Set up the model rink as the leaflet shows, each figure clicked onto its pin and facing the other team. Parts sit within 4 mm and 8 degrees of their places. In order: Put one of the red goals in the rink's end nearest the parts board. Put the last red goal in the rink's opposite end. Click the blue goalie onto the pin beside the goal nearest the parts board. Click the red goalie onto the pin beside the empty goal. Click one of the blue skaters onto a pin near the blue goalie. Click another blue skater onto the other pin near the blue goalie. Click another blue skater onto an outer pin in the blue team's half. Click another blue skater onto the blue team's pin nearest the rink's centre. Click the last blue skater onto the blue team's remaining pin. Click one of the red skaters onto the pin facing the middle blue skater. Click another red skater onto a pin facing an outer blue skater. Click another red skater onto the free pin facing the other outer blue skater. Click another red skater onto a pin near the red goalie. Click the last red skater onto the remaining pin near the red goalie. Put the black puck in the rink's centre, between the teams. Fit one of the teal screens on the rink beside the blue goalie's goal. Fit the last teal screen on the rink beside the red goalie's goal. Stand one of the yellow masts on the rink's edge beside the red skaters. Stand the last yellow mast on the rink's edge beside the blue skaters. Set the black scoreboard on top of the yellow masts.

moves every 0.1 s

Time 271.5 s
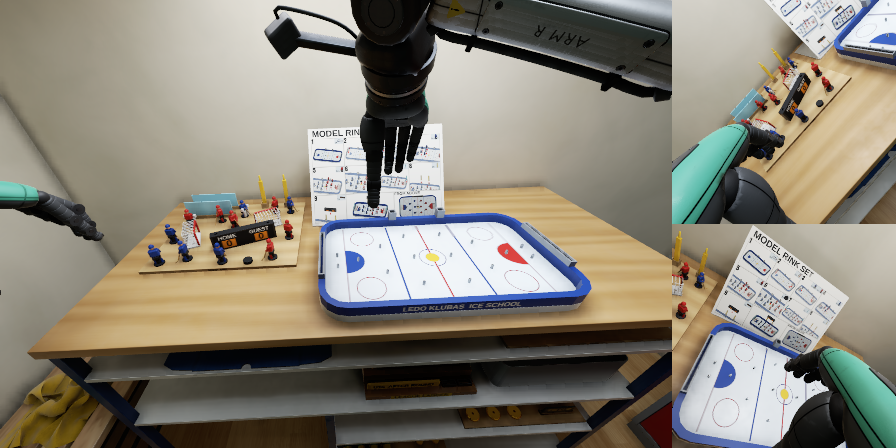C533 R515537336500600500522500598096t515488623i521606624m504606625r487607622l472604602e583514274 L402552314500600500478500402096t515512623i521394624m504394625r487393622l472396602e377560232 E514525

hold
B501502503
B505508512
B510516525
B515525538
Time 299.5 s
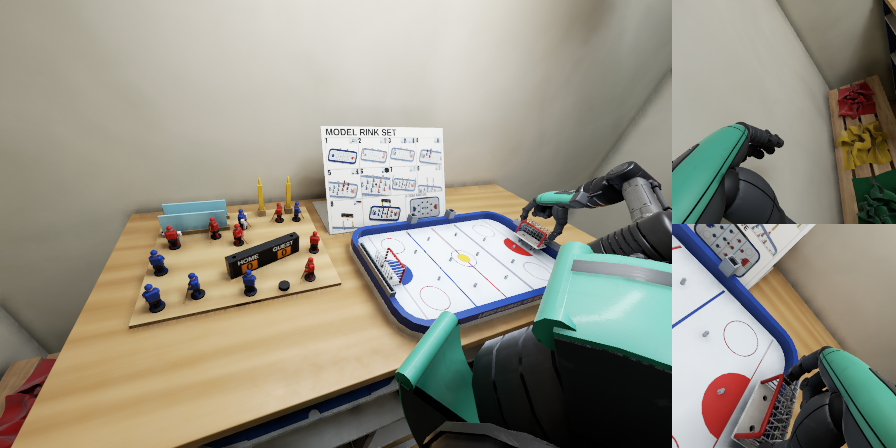C534 R651587397516598509464498593046t515505624i515587626m506545562r490543556l478542551e602542307 L376551186499600500572500431096t515512623i521394624m504394625r487393622l472396602e433560123 E454529

R500504500
R499506500
R500508500
R500509500
R500508500
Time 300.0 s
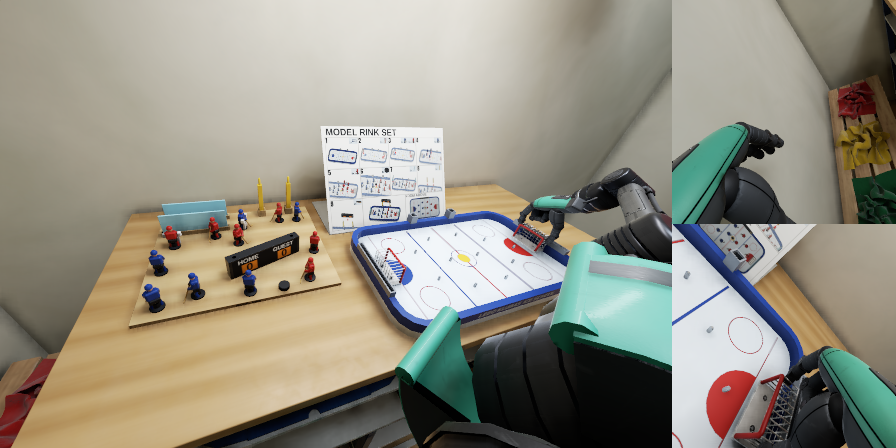C534 R651591397516598509464498593046t515505624i515587626m506545562r490543556l478542551e601544308 L376551186499600500572500431096t515512623i521394624m504394625r487393622l472396602e433560123 E454529

R500506500
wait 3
Rt500509500i501491500
R500499500t500499500i500499500
Ri500501500
Rt500499500i500501500
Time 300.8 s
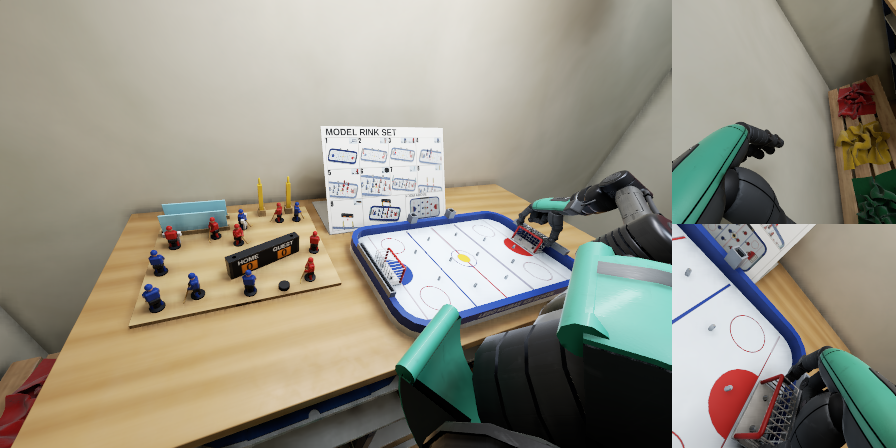C534 R651592397516598509464498593049t515503624i515589626m506545562r490543556l478542551e601544308 L376551186499600500572500431096t515512623i521394624m504394625r487393622l472396602e433560123 E454529

Rt500499500i500502500
Rt500498500i500503500
R500499500t500493500i500508500m500499504r500498504l501498502
R500498500t500494500m500498507r500499504l500499503
R500494500i500504500m500499508r500498507l501498506
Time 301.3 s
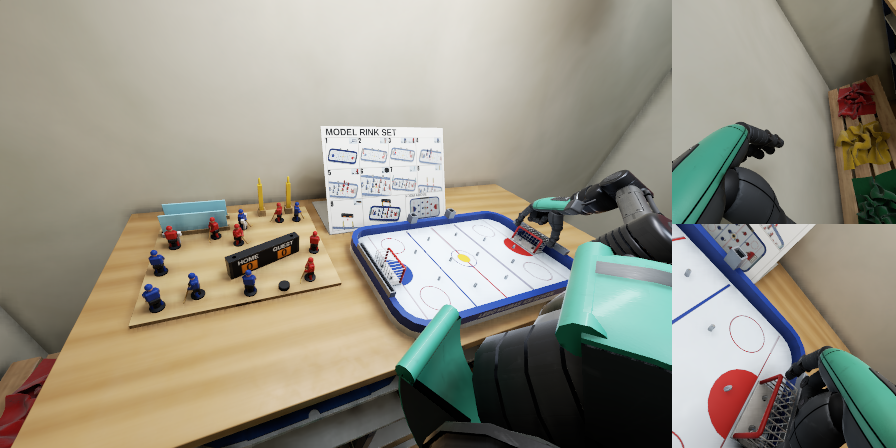C534 R651591397516598509464498593059t515496624i515597626m506543568r490542559l478541553e601544308 L376551186499600500572500431096t515512623i521394624m504394625r487393622l472396602e433560123 E454529

R500488500m500500506l500499504
R500482500m500500505r500500504
R499480500r500500502l500500502
R499486500r500500502
hold
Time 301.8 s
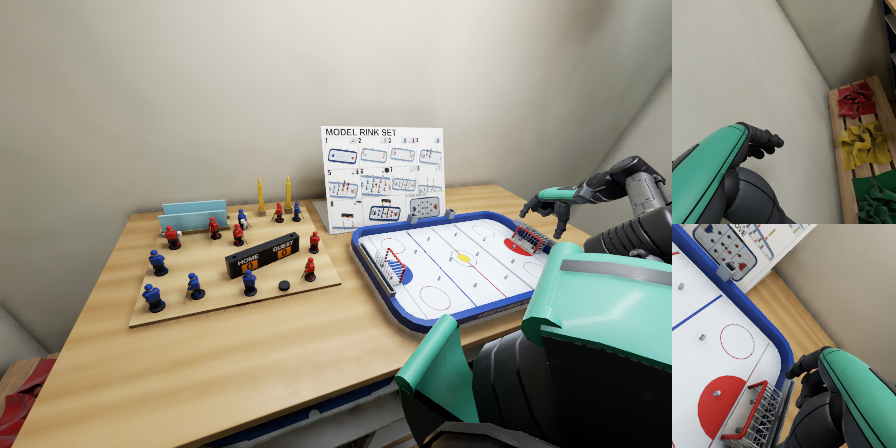C534 R651584397517598509464498593059t515496624i515597626m506543574r490541565l478540558e602541308 L376552186499600500572500431096t515512623i521394624m504394625r487393622l472396602e433560123 E454529

Rr500500501l500500501
Rr500499501
hold
Rl501500501
R496497500t500506500i500495500
R487493500t500512500i500490500
R474491500500501500500t500512500i500489500
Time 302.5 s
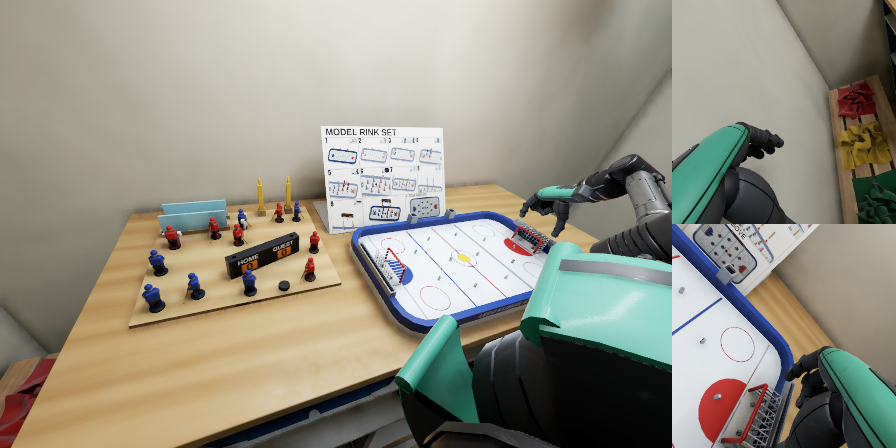C534 R649583397517598509464498593051t515502624i515592626m506543574r490540566l479540559e604542305 L376551186499600500572500431096t515512623i521394624m504394625r487393622l472396602e433560123 E454529

R461492499500502501500t500512500i500490500
R451494499500502502500t500511500i500489500
R444495499500502502500t500511500i500490500
R441496500499502502500t500510500i500490500
R441497500499502502500t500501500i500496500
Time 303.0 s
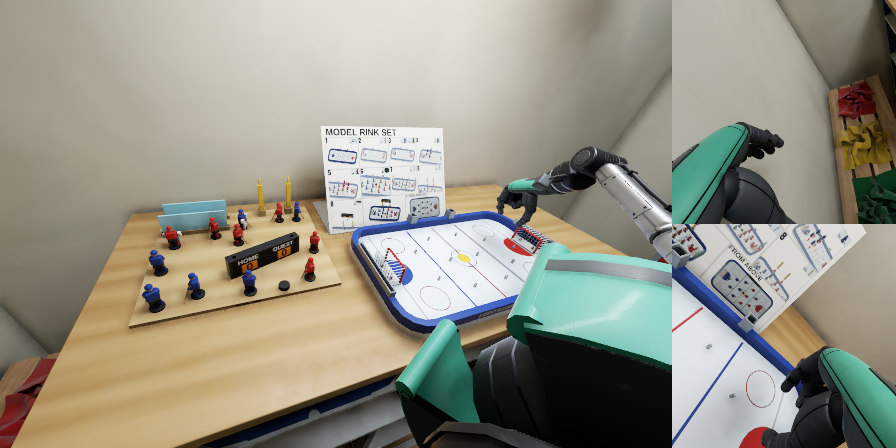C534 R625580396515599507468498595026t515519624i515575626m506543574r490540566l479540559e611546290 L376551186499600500572500431096t515512623i521394624m504394625r487393622l472396602e433560123 E454529

R442497500499502502500t501507499i501490498m500500498r500501498l500500498
R442497500500502502500t500501500i500498500m500500501r500501500l500499500e501501498
R442498500500502502500t500503499i500495499m500500501
R442498500499502502500t501508499i501491499m500500499r500500499l500500499
R442499499499502502500t500500501i500501500m500501501r500500501l500500501
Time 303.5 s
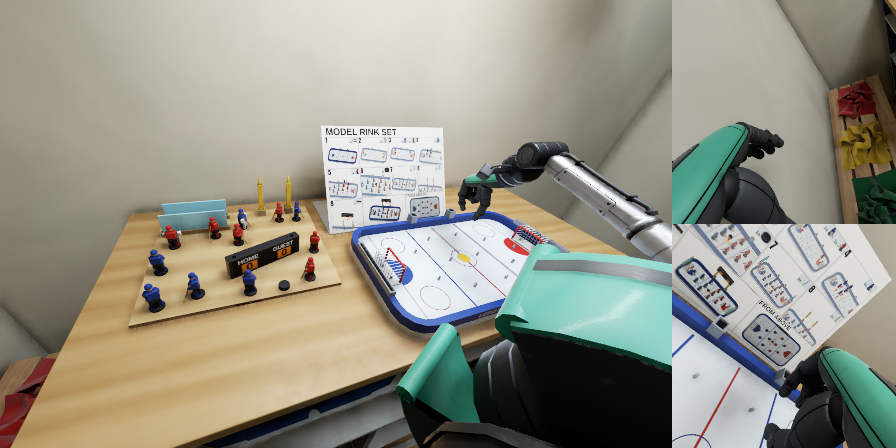C534 R595579396513599506471498596016t515524624i516567625m506543574r490541565l479539559e611545289 L376551186499600500572500431096t515512623i521394624m504394625r487393622l472396602e433560123 E454529

R442499499499502502500t500498501
R442499500500502502500r500500501
R442499500500502502500
R442499500499502502500e491498521
R442499499499502502500
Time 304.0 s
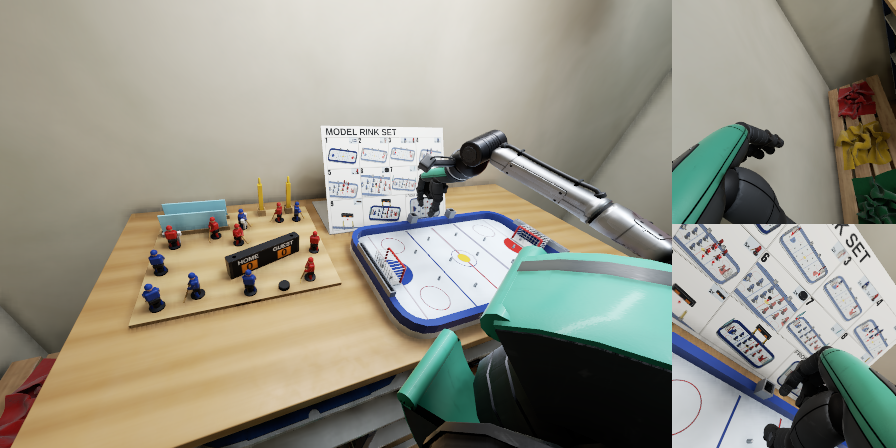C534 R565578395511599504475498597020t515522625i515571625m506544575r490540566l479539560e608542297 L376551186499600500572500431096t515512623i521394624m504394625r487393622l472396602e433560123 E454529

R442499499499503502500
R442500499500503502500
R442500500500502502500
R442500499500502502500
R442500500499502502500
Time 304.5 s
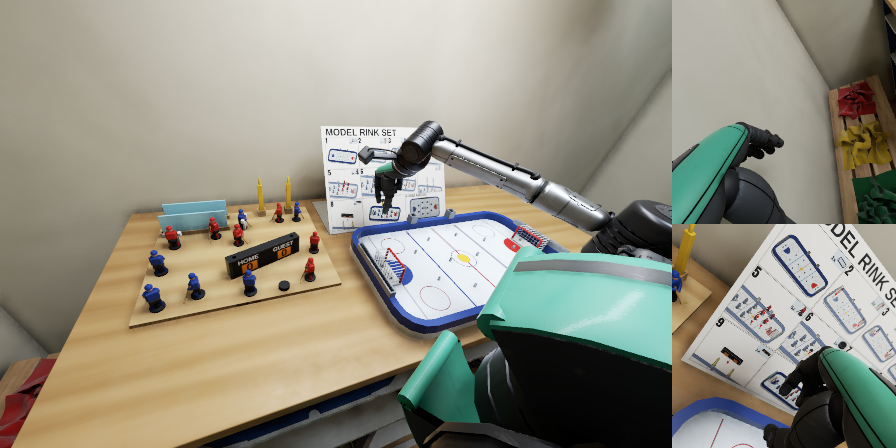C534 R536579395508600503479499598020t515522625i515571625m506544575r490540566l479539560e599539311 L376552186499600500572500431096t515512623i521394624m504394625r487393622l472396602e433560123 E454529

R442500500499502502500
R442500500500502502500
R442501499500502502500
R443501499500502501500
R443501499500502501500
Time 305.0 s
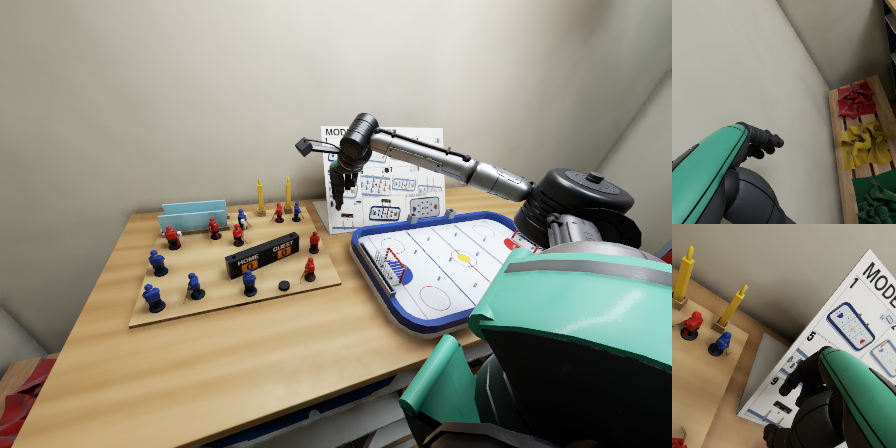C534 R506579394505600502483499599020t515522625i515571625m506544575r490540566l479539560e582537326 L376552186499600500572500431096t515512623i521394624m504394625r487393622l472396602e433560123 E454529

R443501499500503502500e456493524
R442502499e456492520
R442502499500502502500
R442504499500502502500
R443503499500503502500
